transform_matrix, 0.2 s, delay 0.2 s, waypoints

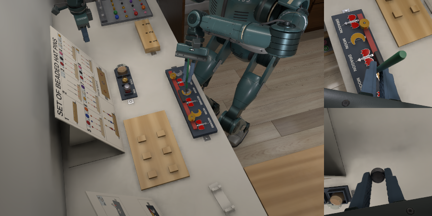R 565 -390 118, 1 0 -100, -40 -91 0, 24. L 452 74 103, 54 26 -80, 45 -89 1, 7. Base. Camera 1025 534 843, -43 -45 -78, -70 72 -3
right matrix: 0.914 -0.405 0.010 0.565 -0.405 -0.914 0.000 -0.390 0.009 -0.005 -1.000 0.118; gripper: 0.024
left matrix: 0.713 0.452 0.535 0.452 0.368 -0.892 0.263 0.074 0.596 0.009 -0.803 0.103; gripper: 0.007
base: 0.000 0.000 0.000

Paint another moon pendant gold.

right matrix: 0.914 -0.405 0.006 0.564 -0.405 -0.914 -0.007 -0.390 0.008 0.004 -1.000 0.118; gripper: 0.018
left matrix: 0.716 0.452 0.532 0.450 0.369 -0.892 0.262 0.059 0.593 0.009 -0.805 0.102; gripper: 0.000
